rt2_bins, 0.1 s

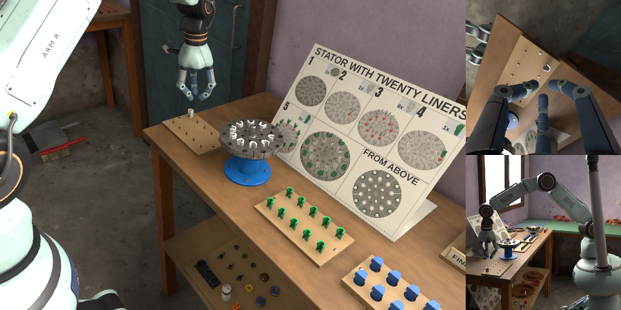R 490 267 95, 0 -1 -100, 99 11 0, 19, tips 0 -17 146, 15 9 147, -15 9 146. Base. Camera 16 -510 568, 50 62 -60, 81 -59 7

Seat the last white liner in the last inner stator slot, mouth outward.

0 128 133 119 128 128 125 220 128 128 128 128 128 128 128 128 128 128 128 128
